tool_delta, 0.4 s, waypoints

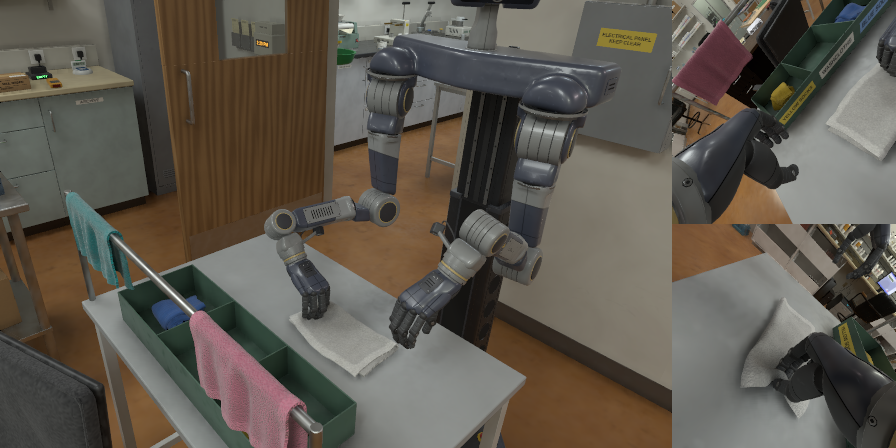R -20 776 1007, 6 100 -7, 67 -9 -74, 5, tips 15 34 125, 21 55 126, 3 54 125, -13 49 121, -28 50 109. L 175 631 765, 0 100 0, 92 0 40, 43, tips 15 -18 124, 21 -76 125, 4 -76 125, -13 -76 122, -27 -78 109. Base. Camera 794, 2 46 89, 100 -4 0

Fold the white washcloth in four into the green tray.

R500505481500500500495t503525491i499487495m501495498r500499500l500500500 L500499500500500500501t500500500m500500500r500500500l500500500 B500500500
